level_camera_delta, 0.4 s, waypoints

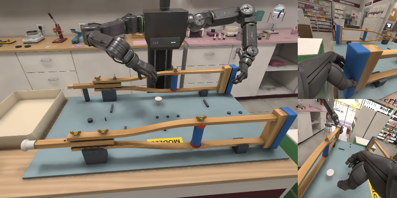R -10 349 699, 7 93 37, 98 0 -19, 50, tips 13 8 104, 18 71 105, 3 71 105, -10 71 102, -22 69 93. L 467 436 852, -73 68 -7, -11 -2 99, 39, tips 12 -10 105, 18 -63 105, 1 -62 106, -8 -36 47, -18 -35 43. Base. Camera 551, -1 55 83, 100 1 0

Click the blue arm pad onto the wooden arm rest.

R499500500500501500501t500500500i500501500m500500500r500500500l498504498 L499500499500502500486t502471493i501513498m503514495r500500500l500500499 B500500500
